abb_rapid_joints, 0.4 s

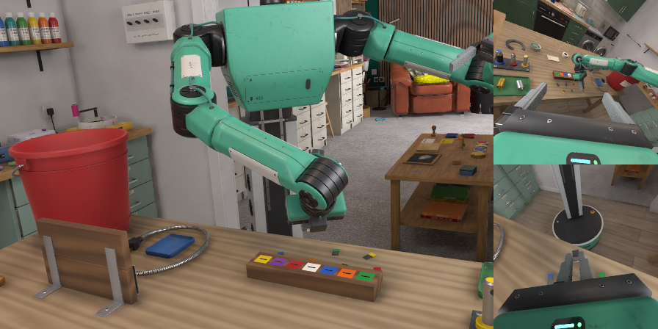R joints 71 9 -91 43 -69 109 -137, 596 -81 56, -73 9 -67, 12 99 1, 13. L joints 47 56 -31 94 -60 66 -31, 640 282 339, 26 -89 -38, -85 -40 35, 110. Torso joints 679. Camera 1522 -357 453, -95 16 -25, 18 98 -9
T_ROB_R: MoveAbsJ [70.6,8.7,-90.5,42.6,-68.8,109.3,-137.0], vmax, fine, tool0;
T_ROB_R: g_MoveTo 13.1;
T_ROB_L: MoveAbsJ [46.9,56.4,-31.1,94.2,-59.6,66.3,-31.2], vmax, fine, tool0;
T_ROB_L: g_MoveTo 110.0;
Set_torso [679.4];

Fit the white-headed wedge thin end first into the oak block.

T_ROB_R: MoveAbsJ [71.0,9.5,-90.6,44.3,-69.3,108.1,-135.7], vmax, fine, tool0;
T_ROB_R: g_MoveTo 8.6;
